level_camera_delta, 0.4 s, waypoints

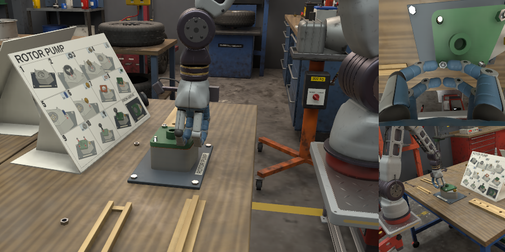R 10 329 782, -1 100 0, 22 0 98, 15, tips 18 -14 130, 18 17 130, -18 9 128, -18 -9 128. Base. Camera 405, 0 34 94, 100 -1 0

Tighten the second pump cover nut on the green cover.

R501500503500484500499t500500500i500499500m500505502r500495502 B500500500
